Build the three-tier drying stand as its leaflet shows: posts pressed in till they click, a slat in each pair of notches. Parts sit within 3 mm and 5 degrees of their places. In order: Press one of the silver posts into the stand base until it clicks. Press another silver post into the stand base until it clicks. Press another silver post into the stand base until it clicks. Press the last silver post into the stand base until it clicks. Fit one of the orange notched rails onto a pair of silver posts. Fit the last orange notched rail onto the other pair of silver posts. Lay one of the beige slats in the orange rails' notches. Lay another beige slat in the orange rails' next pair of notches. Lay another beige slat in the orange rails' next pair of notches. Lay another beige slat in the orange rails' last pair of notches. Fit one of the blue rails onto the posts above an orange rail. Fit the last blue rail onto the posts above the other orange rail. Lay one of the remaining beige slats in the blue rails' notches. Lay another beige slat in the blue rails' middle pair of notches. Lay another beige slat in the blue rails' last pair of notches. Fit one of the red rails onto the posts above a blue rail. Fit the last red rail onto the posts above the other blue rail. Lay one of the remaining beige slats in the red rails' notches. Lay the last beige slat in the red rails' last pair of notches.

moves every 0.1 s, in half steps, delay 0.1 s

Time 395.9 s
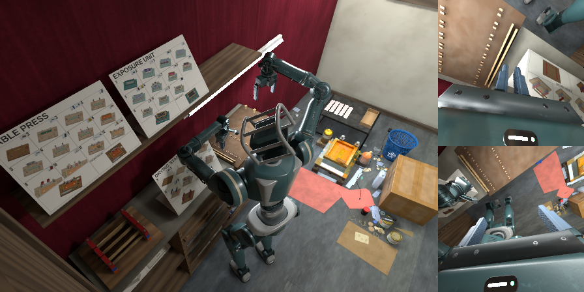C548 R562734561500600501584499554110e626707534 L503822544500600499457499410012e455774488

L499544537502528500500
L498532523502512500500
L498516511
L498506502
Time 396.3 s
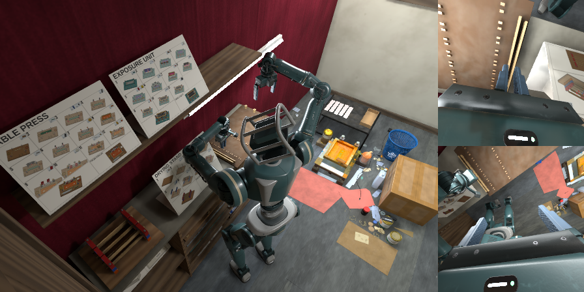C548 R562734561500600501584499554110e626707534 L503832553500600499439499421012e461777491

hold
hold
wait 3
L498512500
L498524502
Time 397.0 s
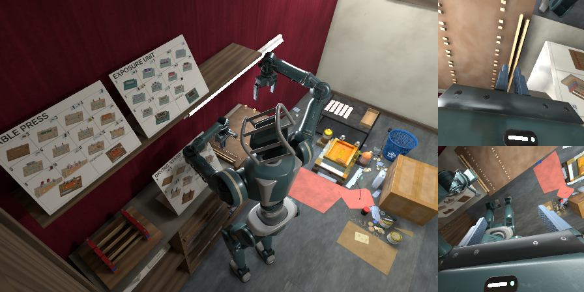C548 R562734561500600501584499554110e626707534 L503832553500600500439500421012e461778491

L498538502
L501546504502498498500
L500550502
L500548500
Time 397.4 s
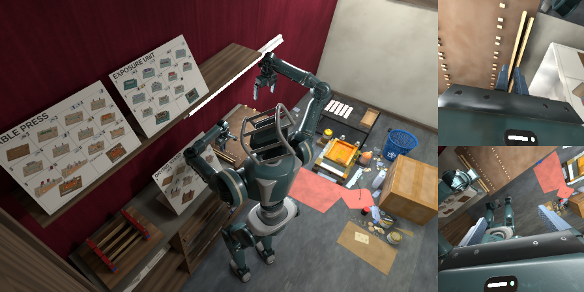C548 R562734561500600501584499554110e626707534 L503841553501600500439501420012e461781491

L500538500
L500526500
L500514500
hold
